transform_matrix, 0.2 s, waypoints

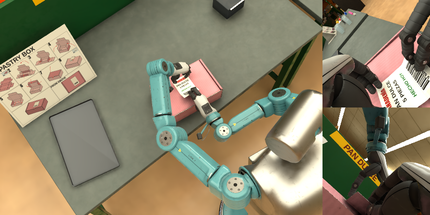R 567 128 110, 87 -1 -50, 50 2 87, 0, tips 14 40 124, 19 53 125, 4 53 125. L 658 129 110, 7 0 -100, -10 99 0, 38, tips 15 -21 125, 21 -73 125, 4 -74 126. Base. Camera -14 500 1527, 38 -15 -91, -49 -87 -6
right matrix: -0.004 0.498 0.867 0.567 1.000 0.022 -0.009 0.128 -0.024 0.867 -0.497 0.110; gripper: 0.000; thumb: 0.014 0.040 0.124; index: 0.019 0.053 0.125; middle: 0.004 0.053 0.125
left matrix: -0.992 -0.102 0.070 0.658 -0.102 0.995 0.003 0.129 -0.070 -0.004 -0.998 0.110; gripper: 0.038; thumb: 0.015 -0.021 0.125; index: 0.021 -0.073 0.125; middle: 0.004 -0.074 0.126
base: 0.000 0.000 0.000

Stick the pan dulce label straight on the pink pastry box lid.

right matrix: -0.004 0.498 0.867 0.567 1.000 0.022 -0.009 0.128 -0.024 0.867 -0.498 0.111; gripper: 0.003; thumb: 0.014 0.037 0.124; index: 0.019 0.056 0.125; middle: 0.004 0.056 0.125
left matrix: -0.992 -0.102 0.071 0.658 -0.102 0.995 0.002 0.125 -0.071 -0.005 -0.997 0.101; gripper: 0.037; thumb: 0.015 -0.021 0.124
